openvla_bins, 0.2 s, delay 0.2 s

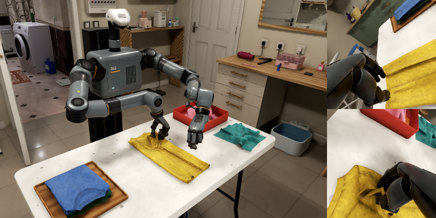R -40 145 1311, -38 89 26, 83 21 52, 12, tips 18 38 120, 25 65 123, 6 66 122, -13 40 64. L 143 158 1123, 6 94 33, 45 -32 83, 30, tips 17 -24 124, 26 -70 124, 6 -70 125, -13 -40 67. Base. Camera 735, 4 -90 -43

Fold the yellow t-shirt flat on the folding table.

128 128 127 128 128 128 1 128 130 127 128 126 128 128 126 127 128 128 126 128 128 128 128 128 128 79 128 128 128 128 128 128 128 128 128 128 128 128 128 128 128
